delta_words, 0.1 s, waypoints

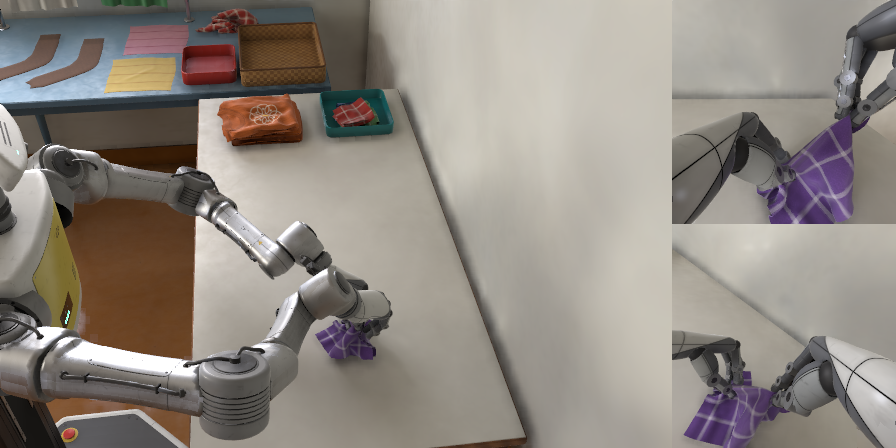R 83 1160 945, -7 98 16, 93 0 36, 0, tips 17 40 135, 26 52 135, 6 52 136, -11 51 131. L 65 1252 1021, 11 77 -63, -98 -1 -18, 0, tips 17 -42 135, 23 -54 136, 7 -54 136, -11 -51 131. Base. Camera 1288, 1 68 74, 100 -2 0

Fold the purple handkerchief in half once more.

R right 0 tipnear 1 cw 1 tipright 1t504528489i496488494m500493495r500501500 L up 15 away 15 tipaway 5 cw 1 open 1t503473489i498515494m499508495r500500500 B500500500
